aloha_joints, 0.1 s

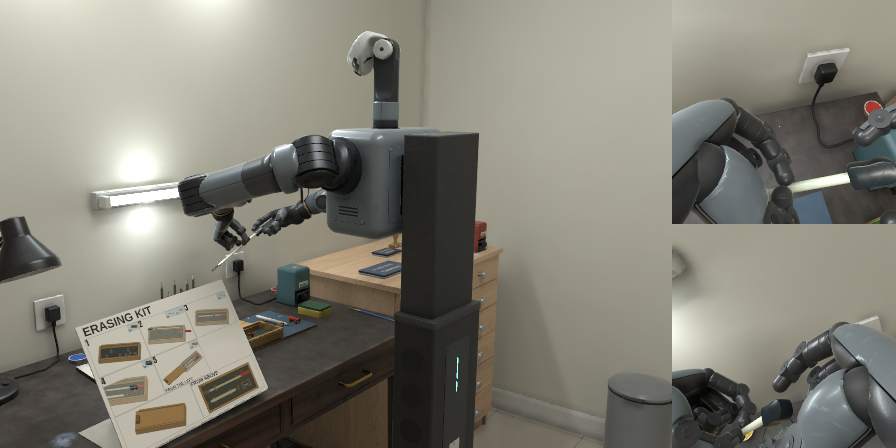R joints 13 43 -25 113 49 -40 76, 605 -108 286, 11 87 -47, 96 -21 -17, 26, tips 16 17 123, 26 75 125, 6 43 74, -13 40 66. L joints 63 39 -69 90 71 -52 82, 616 -41 246, -34 -58 -74, -90 -3 43, 0, tips 17 -37 108, 24 -51 110, 6 -45 63, -14 -43 56. Torso joints 754. Base. Camera -901 1300 696, 64 -75 -19, -76 -65 0
[1.100, 0.687, -1.212, 1.566, 1.243, -0.911, 1.437, 0.00, 0.017, -0.037, 0.108, 0.024, -0.051, 0.110, 0.006, -0.045, 0.063, -0.014, -0.043, 0.056, 0.228, 0.746, -0.437, 1.966, 0.858, -0.694, 1.320, 0.27, 0.016, 0.017, 0.123, 0.026, 0.075, 0.125, 0.006, 0.043, 0.074, -0.013, 0.040, 0.066, 0.754, 0.000, 0.000, 0.000]

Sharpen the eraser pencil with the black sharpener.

[1.099, 0.688, -1.211, 1.566, 1.243, -0.911, 1.437, 0.00, 0.025, -0.059, 0.097, 0.023, -0.027, 0.084, 0.006, -0.045, 0.063, -0.013, -0.043, 0.056, 0.225, 0.808, -0.475, 1.931, 1.015, -0.460, 1.018, 0.27, 0.016, 0.017, 0.123, 0.026, 0.075, 0.125, 0.006, 0.043, 0.074, -0.013, 0.040, 0.066, 0.754, 0.000, 0.000, 0.000]
